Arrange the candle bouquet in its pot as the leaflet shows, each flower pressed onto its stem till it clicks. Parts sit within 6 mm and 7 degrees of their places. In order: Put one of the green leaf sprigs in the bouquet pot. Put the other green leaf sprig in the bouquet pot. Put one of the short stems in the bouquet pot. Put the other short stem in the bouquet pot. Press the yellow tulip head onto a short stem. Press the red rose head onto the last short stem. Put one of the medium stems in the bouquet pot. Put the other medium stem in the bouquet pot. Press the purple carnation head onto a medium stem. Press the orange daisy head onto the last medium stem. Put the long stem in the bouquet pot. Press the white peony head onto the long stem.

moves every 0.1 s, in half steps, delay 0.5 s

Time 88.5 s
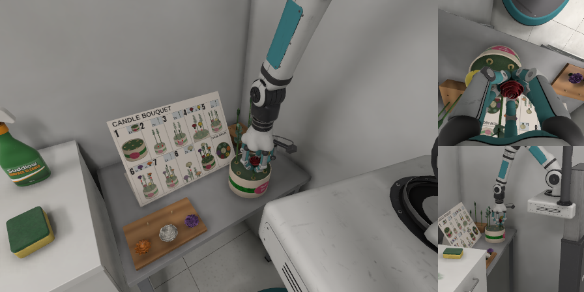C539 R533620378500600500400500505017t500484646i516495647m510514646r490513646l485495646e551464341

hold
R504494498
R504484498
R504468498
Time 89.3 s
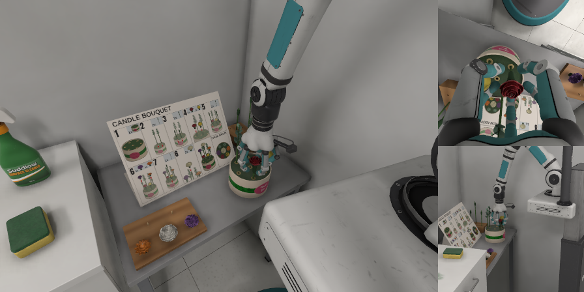C539 R533619378500600500400500505048t500468647i530490646m519526646r481526646l470491647e551463341

R498408539499502498500
R496416561499504498500
R492430579499506498500
R491446591501506497500
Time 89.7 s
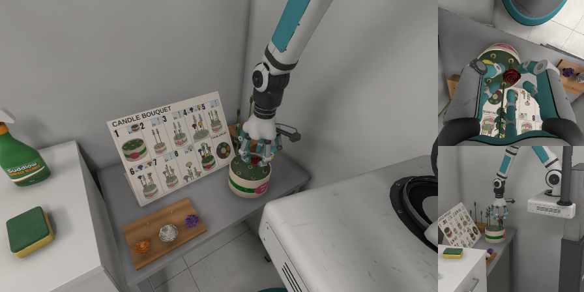C539 R533607379500600501400500505048t500468647i531490646m519526646r481526646l470491647e554457334

R491462599501508497500
R490472602501508497500
R489480605503508496500
R489486605503510496500
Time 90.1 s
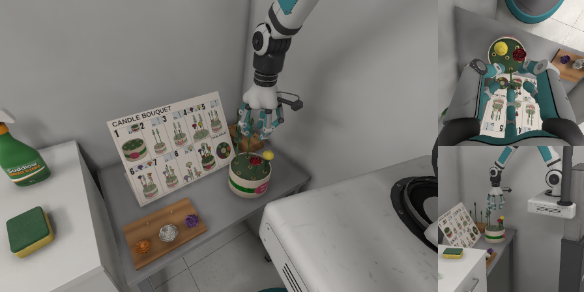C539 R532589388501600501400501508048t500468647i531490646m519526646r481526646l470491647e559451325

R491492604503510496500
R491498604503508496500
R489504605503508496500
R489510605503508496500
